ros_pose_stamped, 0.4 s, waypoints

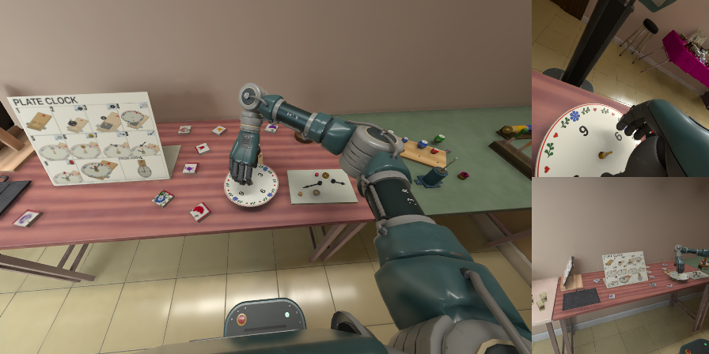R 501 10 92, 0 1 -100, -93 36 1, 60, tips 15 9 124, 21 84 126, 4 85 126, -13 85 122, -28 87 109. Base. Head -5 52. Camera 130 -8 541, 62 -5 -79, -8 -100 0
pose: {position: {x: 0.5012, y: 0.0096, z: 0.0921}, orientation: {x: -0.567, y: 0.824, z: 0.007, w: 0.002}}
gripper: {position: 0.0600}
thumb: {thumb_x: 0.0151, thumb_y: 0.0093, thumb_z: 0.1245}
index: {index_x: 0.0208, index_y: 0.0841, index_z: 0.1257}
middle: {middle_x: 0.0036, middle_y: 0.0846, middle_z: 0.1256}
ring: {ring_x: -0.0129, ring_y: 0.0849, ring_z: 0.1217}
little: {little_x: -0.0276, little_y: 0.0871, little_z: 0.1089}
base: {forward: 0.0000, left: 0.0000, turn_left: 0.000}
head: {pan: -0.082, tilt: 0.902}

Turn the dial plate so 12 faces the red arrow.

pose: {position: {x: 0.5000, y: 0.0093, z: 0.0494}, orientation: {x: -0.567, y: 0.824, z: 0.004, w: 0.003}}
gripper: {position: 0.0599}
thumb: {thumb_x: 0.0151, thumb_y: 0.0094, thumb_z: 0.1245}
index: {index_x: 0.0208, index_y: 0.0843, index_z: 0.1257}
middle: {middle_x: 0.0036, middle_y: 0.0841, middle_z: 0.1256}
ring: {ring_x: -0.0129, ring_y: 0.0851, ring_z: 0.1217}
little: {little_x: -0.0275, little_y: 0.0865, little_z: 0.1089}
base: {forward: 0.0000, left: 0.0001, turn_left: 0.000}
